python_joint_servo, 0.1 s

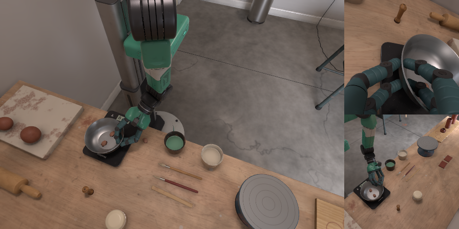R joints 62 56 140 46 -63 72, 111 -446 60, -35 -72 -60, -90 8 43, 1, tips 19 -8 146, 18 9 146, -18 11 147, -18 -6 145. Torso joints 914. Camera 402 -653 749, -19 48 -86, 93 37 0
arm.servo_j([1.090, 0.978, 2.437, 0.799, -1.108, 1.252])
arm.gripper.move(0.001)
arm.move_thumb(0.019, -0.008, 0.146)
arm.move_index(0.018, 0.009, 0.146)
arm.move_middle(-0.018, 0.011, 0.147)
arm.move_ring(-0.018, -0.006, 0.145)
torso.move(0.914)

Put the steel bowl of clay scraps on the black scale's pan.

arm.servo_j([1.074, 0.936, 2.443, 0.823, -1.079, 1.230])
arm.gripper.move(0.020)
arm.move_thumb(0.018, -0.020, 0.146)
arm.move_index(0.018, 0.021, 0.146)
arm.move_middle(-0.018, 0.023, 0.146)
arm.move_ring(-0.018, -0.020, 0.146)
